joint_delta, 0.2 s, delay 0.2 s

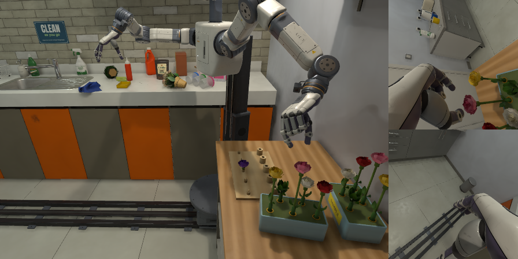R joints 92 30 -70 95 -120 93 -121, 617 -97 441, 0 0 -100, 100 0 0, 96, tips 15 -12 123, 21 106 124, 4 106 125, -13 107 122, -28 104 102. L joints -27 127 -87 77 85 60 24, 201 829 316, 6 47 -88, -99 13 0, 23, tips 13 -21 124, 15 -75 125, 7 -44 69, -10 -41 62, -21 -40 56. Torso joints 865. Camera 708 1282 670, -33 -83 -45, -92 38 -2

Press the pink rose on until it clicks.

R499500500501499499501500 L532598464681527508407518t501512501i500490500m500500505r500501503l500500502
